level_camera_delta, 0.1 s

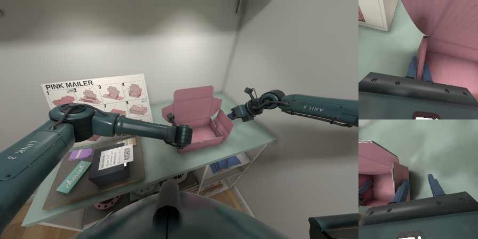R 254 410 454, -39 82 42, 90 22 38, 50. L -22 471 388, -17 77 62, 97 0 25, 9. Base. Camera 495, 0 68 74, 100 0 0

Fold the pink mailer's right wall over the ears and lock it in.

R475486499500500500500 L500508501503500501499 B500500500
